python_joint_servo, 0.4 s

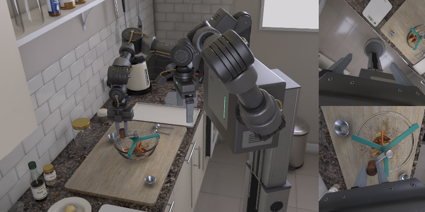R joints 106 34 -116 111 -70 7 -85, 496 -252 170, 0 0 -100, -94 34 -1, 26. L joints 146 26 -90 132 -68 53 -153, 303 138 464, 0 0 -100, 0 -100 0, 110. Torso joints 876. Base. Camera 578 1158 1063, -16 -86 -48, -98 21 -5
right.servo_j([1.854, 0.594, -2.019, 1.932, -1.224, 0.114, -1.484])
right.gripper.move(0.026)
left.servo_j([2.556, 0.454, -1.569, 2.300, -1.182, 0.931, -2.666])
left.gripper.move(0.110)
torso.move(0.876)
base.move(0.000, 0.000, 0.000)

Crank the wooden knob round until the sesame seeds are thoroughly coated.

right.servo_j([1.858, 0.515, -1.987, 2.193, -1.205, 0.042, -1.154])
right.gripper.move(0.000)
left.servo_j([2.558, 0.453, -1.566, 2.300, -1.181, 0.934, -2.663])
